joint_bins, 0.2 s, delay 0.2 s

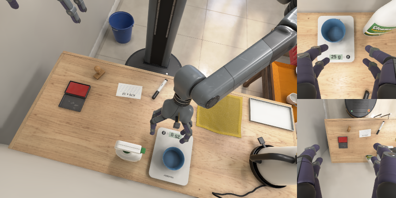R joints 116 60 -91 91 -76 111 123, 561 -276 1300, 0 0 -100, 0 100 0, 151, tips 22 -87 176, 22 87 176, -22 87 176, -22 -87 176. L joints 94 43 -109 87 -106 56 -41, 733 154 950, 43 -2 -90, -4 -100 0, 105, tips 22 62 176, 22 -62 176, -22 -62 176, -22 62 176. Torso joints 709. Camera 903 63 1625, -40 -3 -92, -23 97 7

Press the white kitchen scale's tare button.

128 128 128 128 128 128 128 255 128 128 128 128 128 128 128 128 128 128 128 128 128 128 128 130 127 128 130 177 128 128 128 128 128 128 128 128 128 128 128 128 128
